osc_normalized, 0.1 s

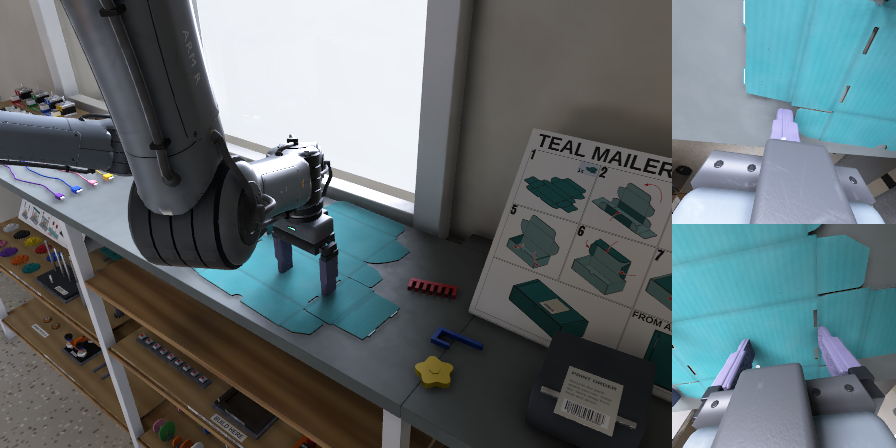R 384 -80 15, 1 0 -100, -3 -100 0, 92. L 317 151 15, 0 0 -100, -5 -100 0, 0. Base. Camera -153 -593 565, 66 54 -52, 63 -78 -2

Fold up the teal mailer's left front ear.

[0.000, 0.000, 0.000, 0.000, 0.000, 0.000, -1.00, -0.001, -0.023, -0.004, 0.000, 0.000, 0.000, 1.00, 0.000, 0.000, 0.000]
